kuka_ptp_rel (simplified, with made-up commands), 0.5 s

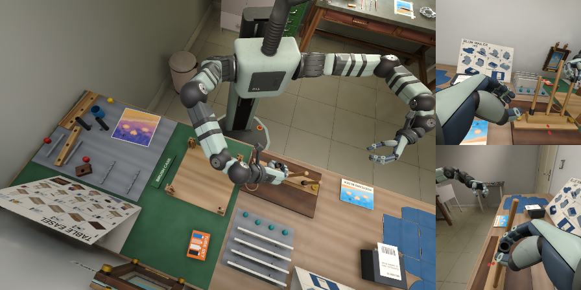R joints 125 24 35 73 -33 -57 4, 520 -26 252, -60 50 -62, 66 75 -4, 16, tips 12 24 104, 20 51 105, 6 53 105, -8 37 46. L joints 133 79 56 86 37 -52 -38, 500 334 259, -13 -86 -49, -99 16 -3, 20, tips 12 -23 105, 18 -55 105, 4 -55 105, -10 -56 102. Torso joints 649. Base. Camera 744 -294 962, -41 7 -91, 9 100 3

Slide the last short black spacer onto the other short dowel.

R: PTP_REL {A1 -0.13, A2 -0.07, A3 -0.47, A4 0.61, A5 -0.06, A6 0.70, A7 -0.54}
R: GRIP(0.9)
L: GRIP(19.1)
